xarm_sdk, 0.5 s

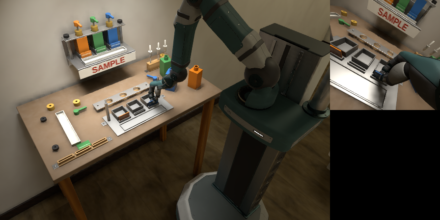R 203 -439 890, 23 0 -97, -5 -100 -2, 0, tips 15 40 124, 21 54 125, 4 55 125. Base. Camera 769 364 1720, -46 -58 -67, -79 61 2
arm.set_servo_cartesian([203.0, -438.6, 889.8, -179.0, -13.5, -3.1])
arm.set_gripper_position(0)
arm.move_thumb(15.4, 40.4, 123.9)
arm.move_index(21.3, 54.0, 125.3)
arm.move_middle(4.1, 55.0, 125.0)
base.move(0.0, 0.0, 0.0)

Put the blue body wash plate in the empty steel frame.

arm.set_servo_cartesian([203.8, -439.2, 897.7, -179.0, -13.5, -2.8])
arm.set_gripper_position(100)
arm.move_thumb(15.2, 31.9, 124.2)
arm.move_index(21.6, 63.2, 125.8)
arm.move_middle(3.8, 63.5, 124.9)
base.move(-0.2, 0.0, 0.0)
